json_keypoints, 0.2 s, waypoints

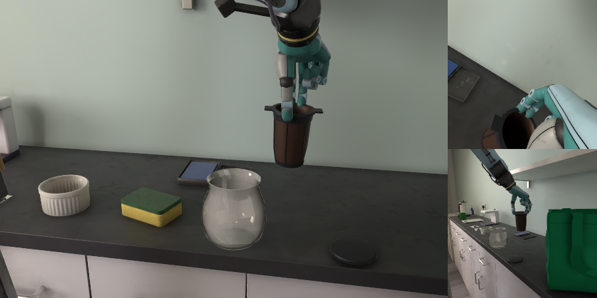R 412 587 204, 2 2 -100, 14 99 3, 58, tips 15 8 124, 24 81 125, 6 82 125, -10 40 59, -21 40 54. Camera 440 -170 395, -18 92 -34, 98 19 0
{"arm": {"points": [410.0, 584.3, 324.3, 406.9, 548.5, 203.3, 417.8, 625.9, 205.4], "thumb": [15.1, 8.3, 124.5], "index": [24.0, 81.1, 125.3], "middle": [6.1, 82.1, 125.3], "ring": [-9.9, 39.9, 59.2], "little": [-21.4, 39.9, 53.7]}}

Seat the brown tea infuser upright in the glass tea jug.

{"arm": {"points": [372.3, 543.5, 351.1, 371.6, 513.7, 230.6, 378.9, 576.9, 231.7], "thumb": [16.1, 20.0, 124.5], "index": [23.6, 76.1, 125.1], "middle": [6.1, 75.9, 124.3], "ring": [-9.9, 41.0, 57.0], "little": [-20.9, 39.6, 52.5]}}
